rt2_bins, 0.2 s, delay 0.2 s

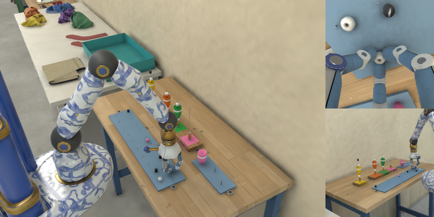R 359 -239 30, 0 0 -100, 96 30 0, 10, tips 0 -13 146, 12 6 146, -11 6 146. Base. Camera -287 -910 979, 56 60 -57, 71 -71 -5

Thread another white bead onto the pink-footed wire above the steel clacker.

0 143 133 155 128 128 134 255 128 128 128 128 128 128 128 128 128 128 128 128
